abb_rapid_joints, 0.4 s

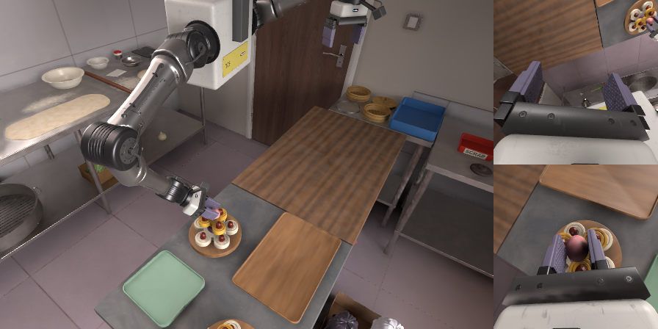R joints 16 78 -106 114 -82 -50 -44, 188 -377 941, 75 32 -57, 39 -92 0, 34. L joints 114 16 -86 96 -66 96 40, 448 -8 1462, 0 -2 -100, -68 -74 2, 94. Torso joints 571. Base. Camera 563 -977 1740, -30 71 -64, 91 41 3
T_ROB_R: MoveAbsJ [16.2,78.0,-105.5,113.7,-81.6,-50.3,-44.4], vmax, fine, tool0;
T_ROB_R: g_MoveTo 33.8;
T_ROB_L: MoveAbsJ [113.7,16.4,-86.2,96.2,-65.9,96.3,39.6], vmax, fine, tool0;
T_ROB_L: g_MoveTo 94.0;
Set_torso [571.3];
Set_base [0.0,0.0,0.0];

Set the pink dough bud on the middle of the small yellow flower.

T_ROB_R: MoveAbsJ [15.5,75.6,-105.4,110.5,-82.2,-50.7,-43.0], vmax, fine, tool0;
T_ROB_R: g_MoveTo 32.0;
Set_base [-0.2,0.0,0.0];
